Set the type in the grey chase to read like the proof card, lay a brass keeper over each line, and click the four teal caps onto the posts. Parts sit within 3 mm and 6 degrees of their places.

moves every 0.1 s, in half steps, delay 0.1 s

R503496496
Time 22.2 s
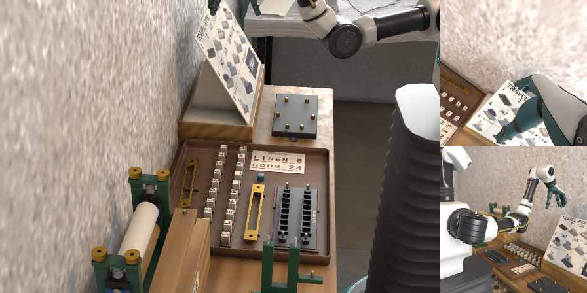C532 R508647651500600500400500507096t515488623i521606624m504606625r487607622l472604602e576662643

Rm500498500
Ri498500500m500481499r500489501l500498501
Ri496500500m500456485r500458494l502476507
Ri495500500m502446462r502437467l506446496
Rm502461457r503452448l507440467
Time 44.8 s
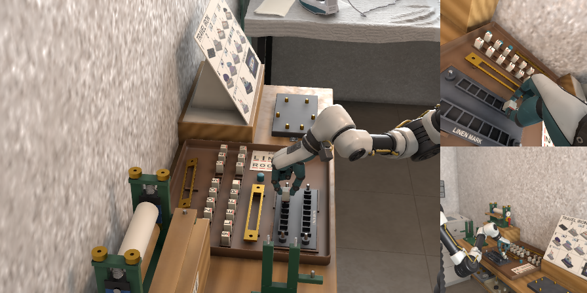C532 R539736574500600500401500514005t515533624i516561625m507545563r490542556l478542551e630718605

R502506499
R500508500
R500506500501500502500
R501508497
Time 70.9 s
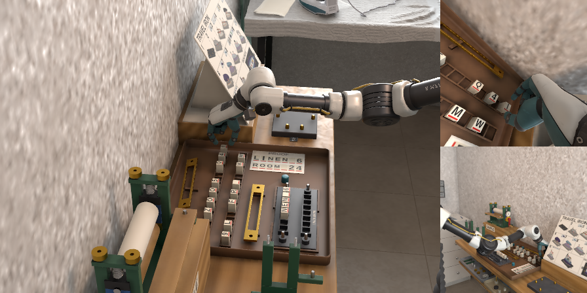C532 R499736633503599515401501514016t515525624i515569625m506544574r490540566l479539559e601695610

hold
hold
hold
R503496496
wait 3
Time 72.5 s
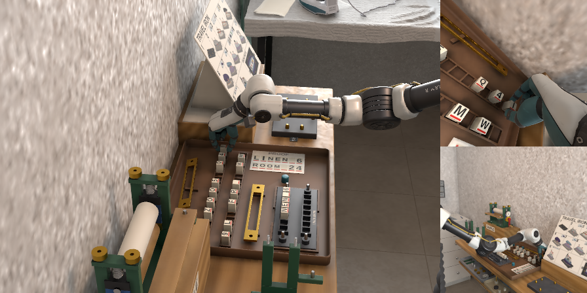C532 R499742633503599515401501514007t515531625i516561626m506544574r490540566l479539559e601696608

Rt501513496i502487495
Rm500500497r500500497l501501497
R504486498t501514496m500500497r500500497
R504466498i502487496m500500497r500500497l501501498
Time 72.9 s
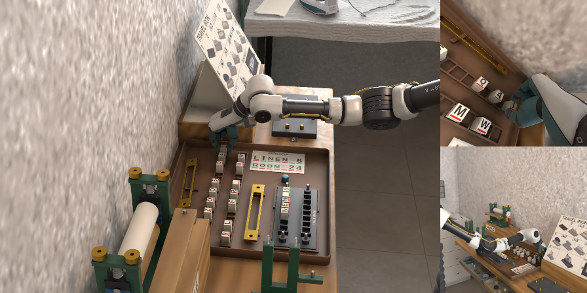C532 R499742633503599515401501514005t515531624i516559625m506544570r490540563l479540556e601696608

R507448492m500500497r500500497l500500498
R511440483
R517448468m500500497r500501497l500500498
R522456455
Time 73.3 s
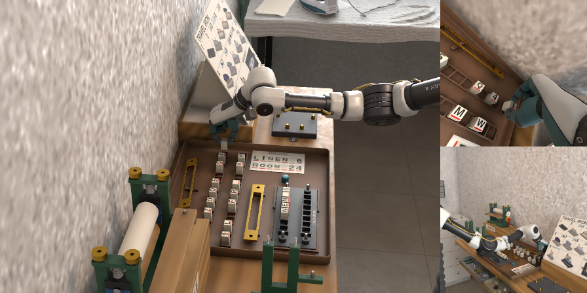C532 R500734632503599515401501514005t515531624i516559626m506544567r490540560l479540554e602695611

R528470440t502513496m500500497r500501498l500501498
R535482428
R542492413
R547496399m500501499r500501499l500501499
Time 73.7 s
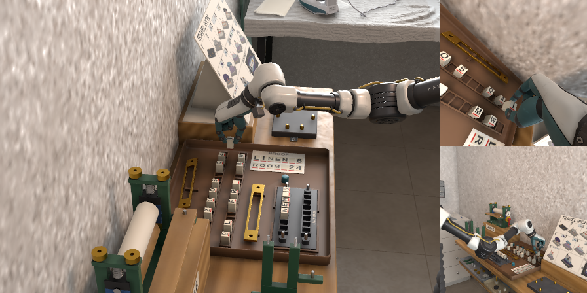C532 R506728619503599516401500514005t515532624i516559626m507544564r490541557l478541551e608698614

R549496391
R550496388
R551498390r500502499
R548496389
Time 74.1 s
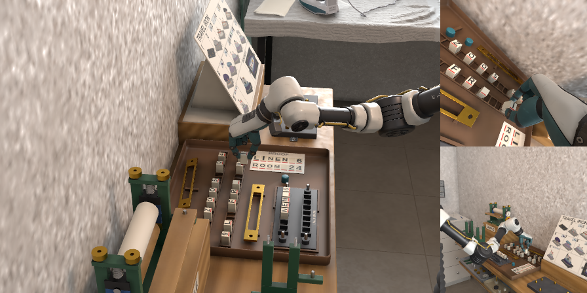C532 R514728601502599516401500514006t515532624i516559626m507545563r490542556l478542551e611705609

R550496388
R548496389
R550498388
R549496391
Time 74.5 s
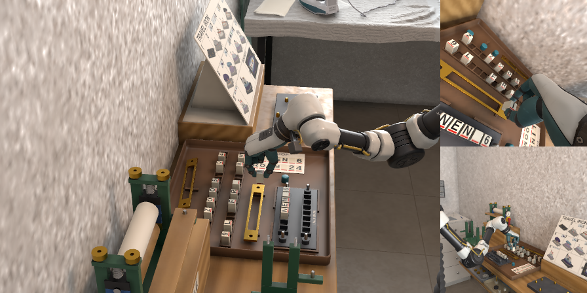C532 R523728579502599515401500514006t515532624i516559626m507545563r490543556l478542551e614717591

R547498396
R542502408
R535508428
R524516451
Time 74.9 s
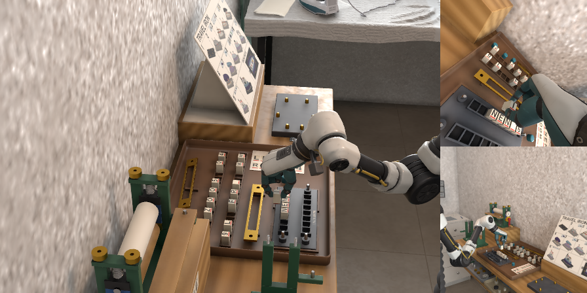C532 R532728559503599515401500514006t515532624i516559626m507545563r490543556l478542551e619724566

R515526472
R507532487499500498500
R503526496
R502514499
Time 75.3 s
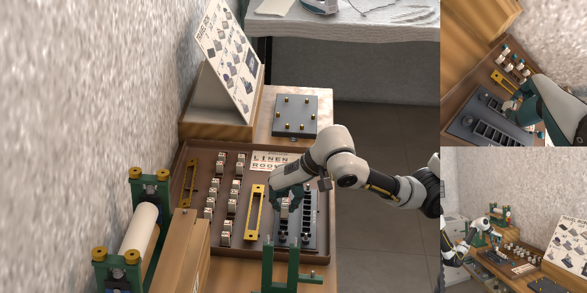C532 R536733552503599515401501514006t515532624i516559626m507545563r490543556l478542551e624726557

hold
hold
hold
R502496499501500502500
R502500499499500503500
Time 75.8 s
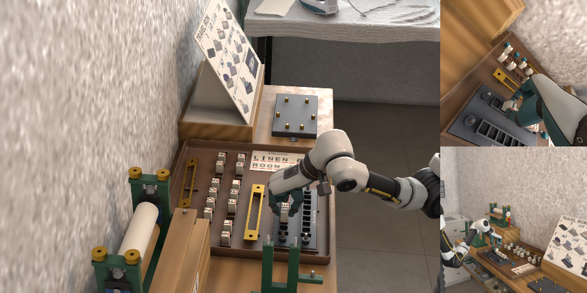C532 R535735552503599515401501514006t515532624i516559626m507545563r490543556l478542551e625726558

R502504499499500503500
R502508499
R502508499
R504510498
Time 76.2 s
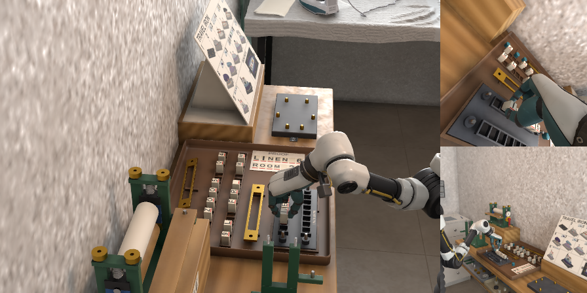C532 R535737552502599515401500514006t515532624i516559626m507545563r490543556l478542551e626727558

R504508498
R502510499
R502506499
R502502499
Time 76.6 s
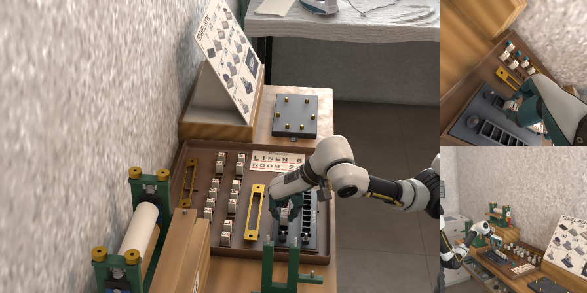C532 R535740552502599515401500514006t515532624i516559626m507545563r490543556l478542551e627727559

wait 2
Rt501507498i501493498
R502494499t501500500i500499500
R502492499t500498500i500502500
R502488499t500496500i500504500
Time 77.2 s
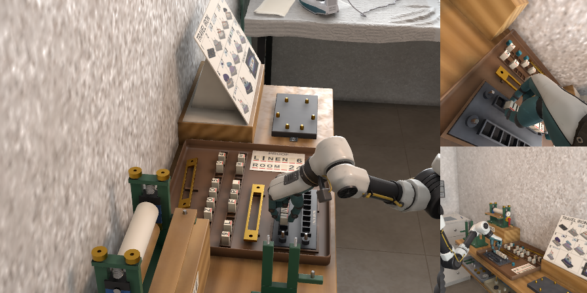C532 R535739552502599515401500514008t516530625i516561626m507545563r490543556l478542551e627727559

R499478498t500494500i500509500m500500502r500499502l500499501
R495468498i499507500m500498506r500496504l501497503
R480468497496500502500t499498500m500499504r500499505l500499504
R461474495492500502500m500498505r500499503l500500505
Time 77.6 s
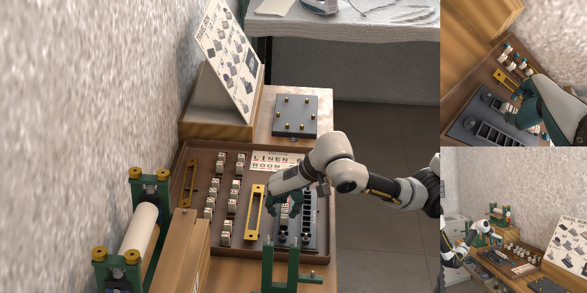C532 R534736552502599514401500514017t515524625i515568626m507544567r490541559l478540553e625727558

R435482496486500503500t500501500m500498504r499501504l501499505
R412488496480500501500t500501500m500499504r499500504
R401494495477500503500l501499503
R398496495475500504500m500501502r500500502
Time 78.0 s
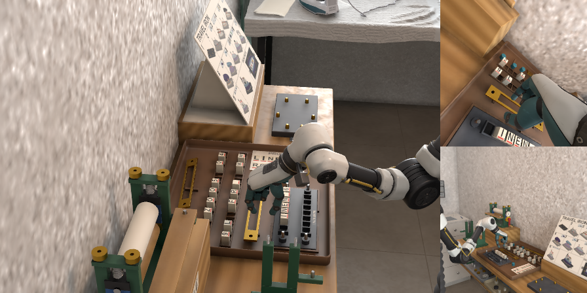C532 R518733551501600502401501514015t515525625i515569626m507542572r490541564l479539559e611720562

R411500494478500505500
R432502495484500504500m499501502r500499501
R459510494490500503500r500499501
R478514496
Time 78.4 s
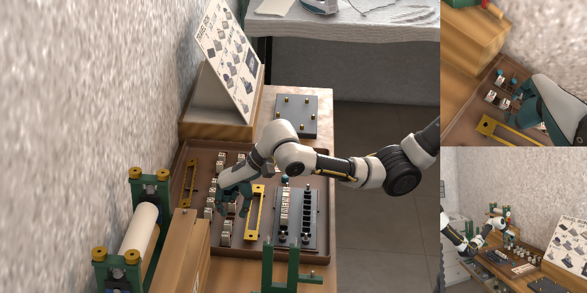C532 R503734549500600490401501514016t515525625i515569626m506543574r490540566l479539560e602713564

R495512498
R499502498
hold
hold
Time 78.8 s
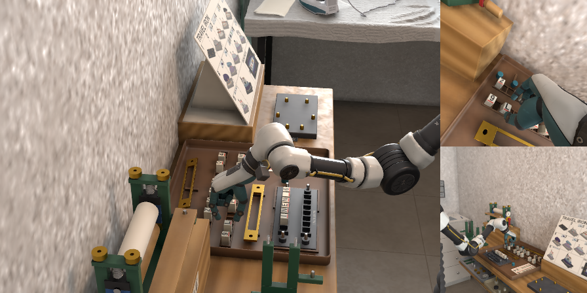C532 R501736549499599490401501514016t515525625i515569626m506543574r490540566l479539560e601713564

hold
R503510496t500506500i500493500
R502522495
R503526496t500505500i501493500
R504518498t500505500i501493500
R504510500t500502500i501493500
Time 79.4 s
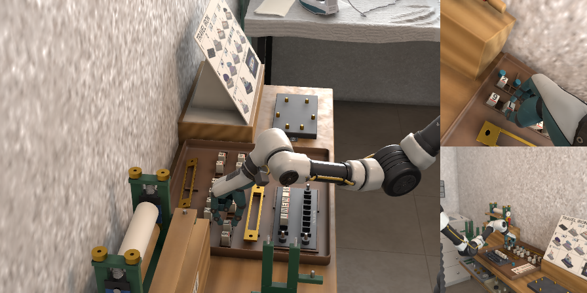C532 R501740549499599490401501514007t515531625i515563626m506543574r490540566l479539560e602714563

Rt500503499i500495499
Rt501509497i501492496m500500498r500501498l500500498
Rt501514496i502487495m501500497r500500497
R502500499t501514496i502487495r500500497l501500497
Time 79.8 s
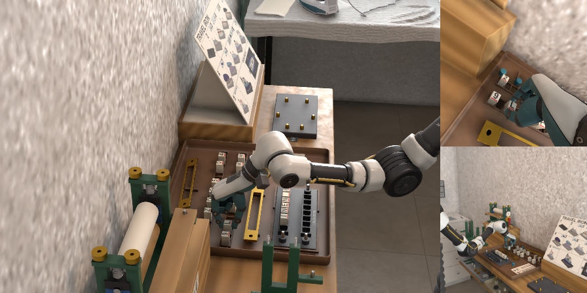C532 R501742549499599490401500514005t515531624i516560626m506544573r490540565l479539559e603714563

Rm500500497r500500497
Rt501513496m500500497r500500497l501501497
R504488498m500500497r500500497
R504466500
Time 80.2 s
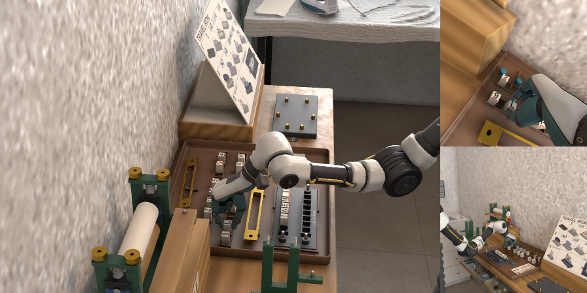C532 R501742549499599490401501514005t515532624i516560625m506544570r490540561l479539556e603714563

R511446499m500500497r500501497l500500498
R524438499
R541446497m500500497r500501498l500500498
R555458496
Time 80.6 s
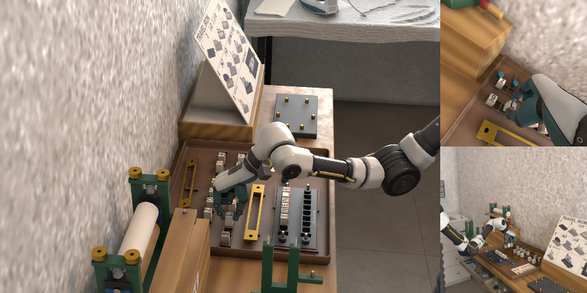C532 R504733549499599490401500514005t515532624i516560625m507544566r490541558l479540553e603714564

R570472495m500500497r500501499l500501499
R587484493
R598494494
R600500493m500501499r499501499l500501499
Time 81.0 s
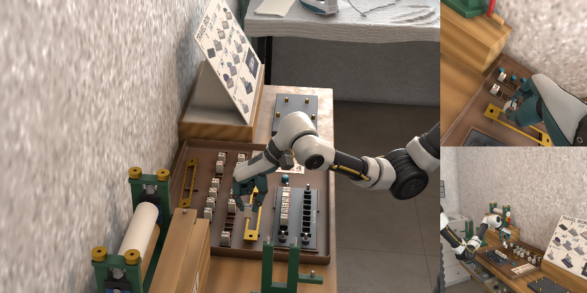C532 R518728548499599490401500514005t515532624i516560625m507544563r490542557l478541552e613721566

R587508493
R563516494
R538526496
R517532498
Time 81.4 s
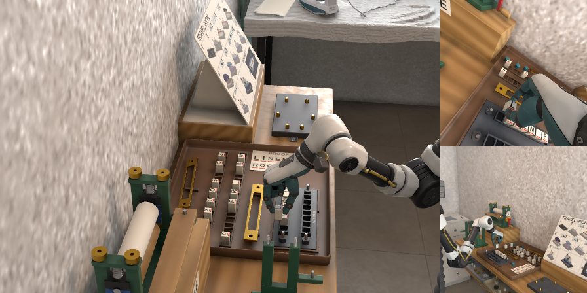C532 R534731547499599490401500514005t515532624i516560625m507545562r489543556l478542551e624726566

R506528499
R502514499
hold
hold
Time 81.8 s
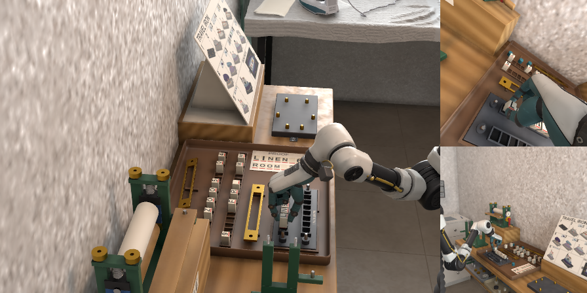C532 R535735547499599490401501514005t515532624i516560625m507545562r489543556l478542551e626727567

hold
R503500496
R503502496
R503506496
R502508499
R502510499
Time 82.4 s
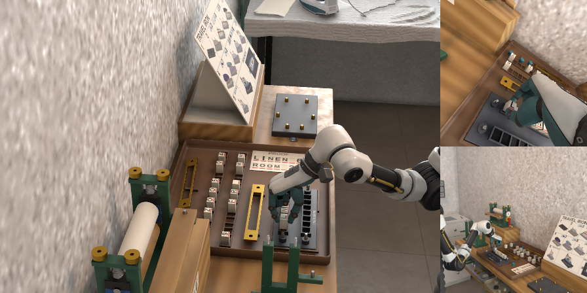C532 R535736547499599490401501514005t515532624i516560625m507545562r489543556l478542551e627727567

R502510499
R502510499
R502510499
hold
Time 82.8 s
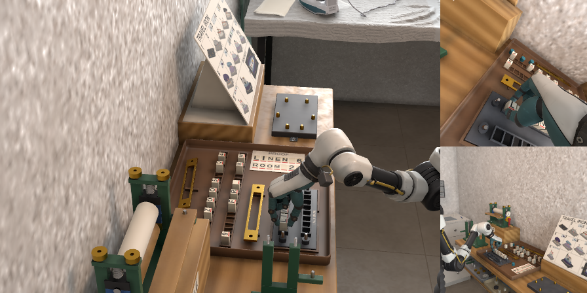C532 R535739547499599490401501514005t515532624i516560625m507545562r489543556l478542551e628728567

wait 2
Rt500506498i501494498
R502496499t500499500i500499500
R502494499t500498500i500502500
R502490499t500496500i499504500
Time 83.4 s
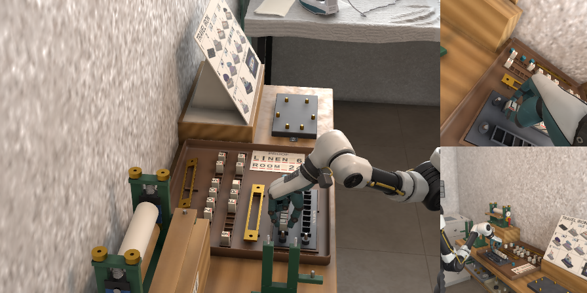C532 R535739547499599490401501514008t515530624i515561626m507545562r489543556l478542551e628728567

R500478500t500494500i499508500m500500502r500499502l500499501
R498466505i500507500m500497504r501497503l501497503
R491464518502500499500t500498500i500504500m500500505r500498506l500499504
R484472538m500498506r500499504l501499503
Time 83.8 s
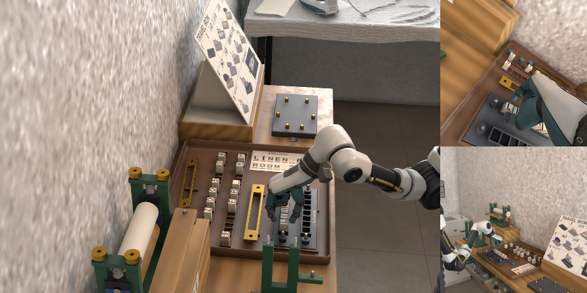C532 R534735548499600490401501514016t515525624i515569626m507543566r490540560l478539554e625727569

R470482563504500500500m499500506r500500503
R460490584506500499500m499500505r500500502l500501503
R452494599511500499500m500501504r500500502l500500503
R451494605511500499500i500499500r500500502l500500503
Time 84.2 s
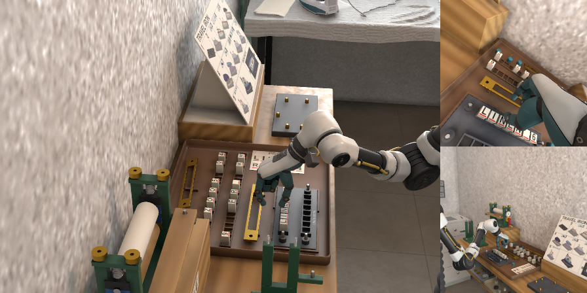C532 R527733564500600494401501514016t515525624i515569626m506543573r490540563l478540557e618721586

R449494606513500500500r500500502
R449496606513500500500r500500502l501500501
R447496606513500500500
R447496606513500500500
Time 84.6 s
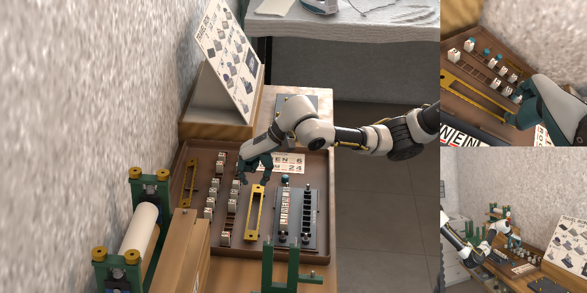C532 R516733585502600503401501514016t515525624i515568626m507543574r490540566l479539559e613711602

R448496608513500500500
R449498606512500501500
R450496603512500501500
R452496599511500499500
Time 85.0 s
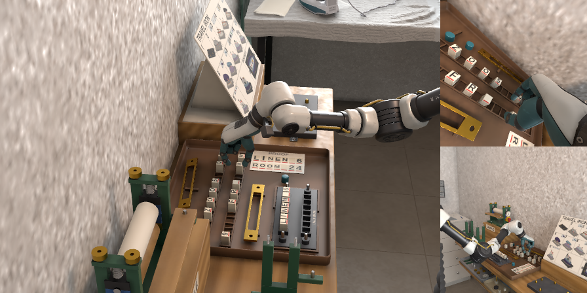C532 R507733605502599510401501514016t515525624i515568626m507543574r490540566l479539559e608705606

R462500583509500500500
R471504565
R483512541
R491514523503500501500
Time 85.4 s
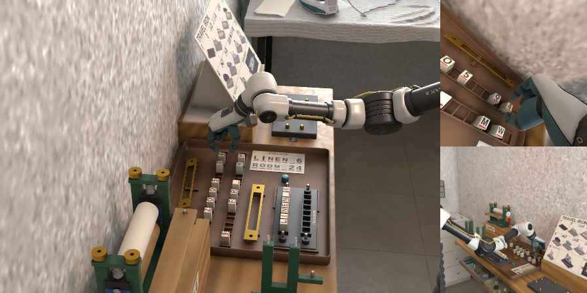C532 R498734622503599514401501514016t515525624i515568626m507543574r490540566l479539559e601698606

R497512508
hold
hold
hold
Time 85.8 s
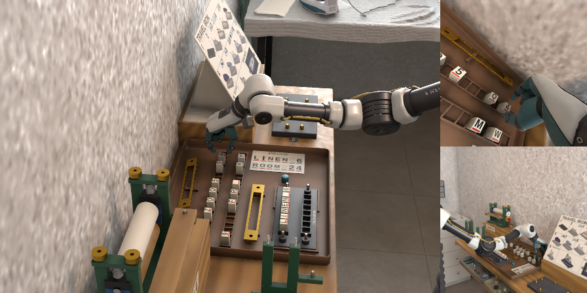C532 R498736623503599515401501514016t515525624i515568626m507543574r490540566l479539559e600698604

R505508497t500505500i500494500
R505520497
R504524500t500505500i500493500
R503518501t500504500i501493500
R502508499t500504500i501493500
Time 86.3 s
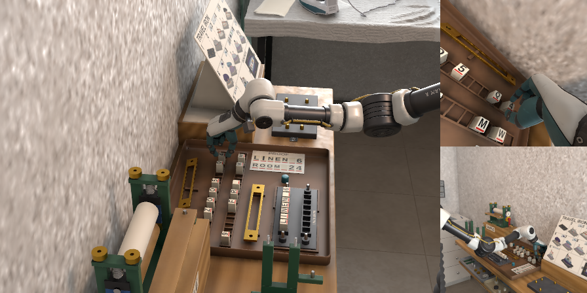C532 R498740623503599515401501514008t515530624i515562626m507543574r490540566l479539559e601699604

R504502498t500502499i500496498
Rt501507498i501492497m500500498r500501499l500500499
R504500498t501512496i502488495m500500497r500500497l500500497
Rt502513496m500500497
